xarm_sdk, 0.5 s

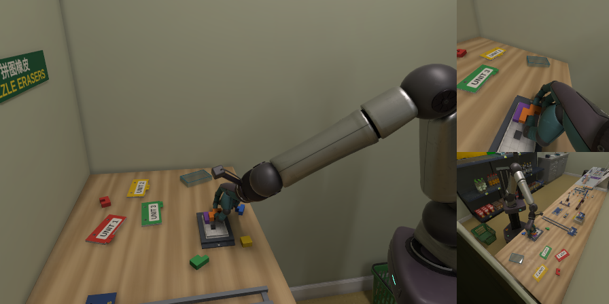R 624 102 22, 38 18 -91, 50 -86 4, 11, tips 17 28 107, 18 64 108, 6 45 63, -10 42 56, -22 42 51. Base. Camera 361 713 512, 32 -85 -41, -93 -37 4
arm.set_servo_cartesian([624.1, 101.9, 22.3, 177.5, -24.5, 31.2])
arm.set_gripper_position(101)
arm.move_thumb(17.4, 27.9, 106.9)
arm.move_index(18.2, 64.0, 108.3)
arm.move_middle(6.1, 44.8, 62.9)
arm.move_ring(-9.9, 42.0, 56.3)
arm.move_little(-21.8, 41.9, 51.1)
base.move(0.0, 0.0, 0.0)

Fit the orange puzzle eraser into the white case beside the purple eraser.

arm.set_servo_cartesian([624.2, 99.8, 13.8, 177.4, -24.5, 31.2])
arm.set_gripper_position(0)
arm.move_thumb(17.4, 32.6, 104.2)
arm.move_index(19.4, 56.9, 105.3)
arm.move_middle(6.1, 44.3, 63.6)
arm.move_ring(-10.4, 41.5, 56.9)
arm.move_little(-21.5, 41.9, 51.0)
base.move(0.1, 0.1, 0.0)
